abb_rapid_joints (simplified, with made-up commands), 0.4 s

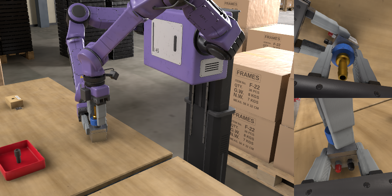R joints 102 20 34 105 103 -44 10, 451 60 31, 20 94 -26, 98 -21 -1, 50. L joints 131 11 38 106 -35 -56 83, 453 76 72, -1 1 -100, -15 99 1, 41. Torso joints 757. Base. Camera 823 985 520, -49 -79 -36, -85 53 0
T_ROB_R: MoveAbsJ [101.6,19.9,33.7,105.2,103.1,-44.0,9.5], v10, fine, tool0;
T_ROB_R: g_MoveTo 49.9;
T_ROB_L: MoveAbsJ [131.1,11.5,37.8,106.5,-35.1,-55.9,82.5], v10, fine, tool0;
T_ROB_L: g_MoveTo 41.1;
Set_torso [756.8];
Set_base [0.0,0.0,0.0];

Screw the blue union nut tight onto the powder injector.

T_ROB_R: MoveAbsJ [101.5,19.9,33.8,105.2,102.8,-44.3,9.5], v10, fine, tool0;
T_ROB_R: g_MoveTo 39.8;
T_ROB_L: MoveAbsJ [122.0,20.7,48.2,106.4,-46.3,-66.9,35.9], v150, fine, tool0;
T_ROB_L: g_MoveTo 31.1;
